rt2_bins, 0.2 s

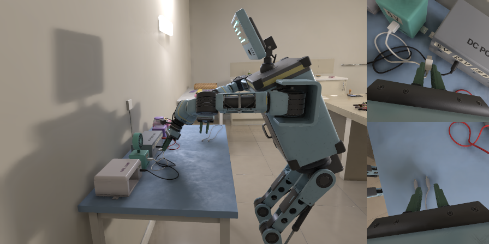R 437 -302 57, 12 56 -82, 98 -21 0, 30. L 642 11 54, 50 20 -84, 36 -93 -1, 16. Base. Camera 352 1270 519, 13 -96 -24, -99 -13 -4

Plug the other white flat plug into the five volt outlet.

0 128 128 128 128 128 128 185 131 127 126 128 124 100 255 128 128 128
